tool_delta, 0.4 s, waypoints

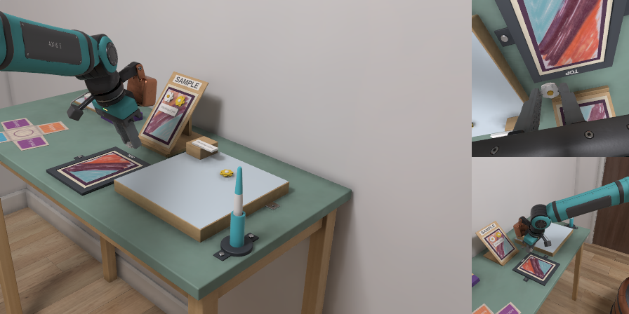R -227 472 1064, 25 93 26, -73 0 68, 27. Camera 514, 2 43 90, 100 -4 0

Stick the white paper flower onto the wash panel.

R531562525499500500497
